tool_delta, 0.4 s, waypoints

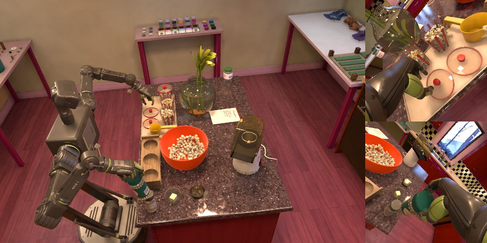R -293 1016 787, 21 98 0, 95 -20 25, 57, tips 15 11 124, 24 82 126, 6 82 126, -10 43 56, -22 41 51. L -333 1262 1631, 0 100 1, -99 0 16, 21, tips 15 -22 124, 15 -72 125, 7 -44 74, -10 -40 66, -21 -39 59. Base. Camera 2267, -5 66 75, 100 7 0

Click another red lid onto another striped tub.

R500500500500500500484t503531494i499485498m500484496r499500500l500500500 L503499558500500500499t500500500i500500500m500500500r500500500l500500500 B500500500
